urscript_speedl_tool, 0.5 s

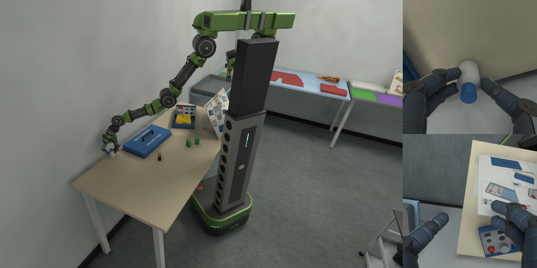R 277 674 1872, 0 100 0, -19 0 -98, 57, tips 0 -37 145, 12 36 146, -12 36 147. L -551 965 1171, -8 100 4, -75 -3 -67, 24, tips 0 21 145, 12 -20 146, -12 -21 146. Base. Camera 1014, 3 56 83, 100 -6 0

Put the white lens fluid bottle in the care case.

speedl(in_tool([0.000, 0.000, 0.000, 0.00, 0.00, 0.00]), a=5) # right
rq_move(139) # right
set_thumb([0.000, 0.000, 0.000]) # right
set_index([0.000, 0.000, 0.000]) # right
set_middle([0.000, 0.000, 0.000]) # right
speedl(in_tool([-0.005, 0.000, -0.079, 0.01, 0.02, 0.00]), a=5) # left
rq_move(236) # left
set_thumb([0.000, 0.000, 0.000]) # left
set_index([0.000, 0.000, 0.000]) # left
set_middle([0.000, 0.000, 0.000]) # left
set_base([0.000, 0.000, 0.000])
